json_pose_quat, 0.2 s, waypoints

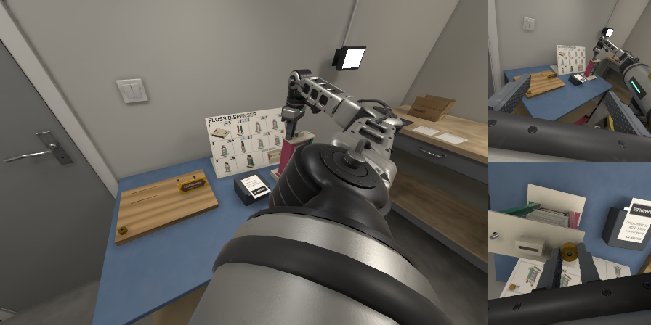R 150 -710 244, 0 0 -100, 24 97 0, 23. L 375 247 496, 7 -98 -16, -99 -8 7, 110. Base. Head -66 37. Camera 76 -80 558, 33 -73 -60, -91 -41 0
{"right": {"position": [0.150, -0.710, 0.244], "rotation": [0.001, -0.119, -0.993, 0.001], "gripper": 0.023}, "left": {"position": [0.375, 0.247, 0.496], "rotation": [0.458, 0.577, -0.499, 0.456], "gripper": 0.110}, "base": [0.000, 0.000, 0.000], "head": [-1.150, 0.643]}

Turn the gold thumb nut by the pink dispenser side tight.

{"right": {"rotation": [0.002, -0.245, -0.970, 0.001], "gripper": 0.017}, "head": [-1.147, 0.642]}
